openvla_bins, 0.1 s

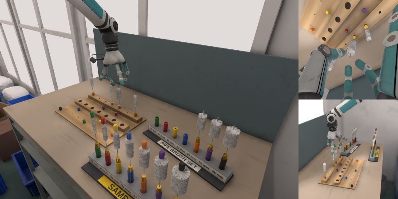R -153 -86 866, 11 94 33, 77 -29 57, 33, tips 0 -24 147, 111 -36 131, 15 20 147, -14 20 147, -112 -37 129. Base. Camera 517, 2 -88 -47

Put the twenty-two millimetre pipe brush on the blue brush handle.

128 131 131 128 126 127 54 128 128 128 128 128 128 128 128 128 128 128 128 128 128 128 128 128 128
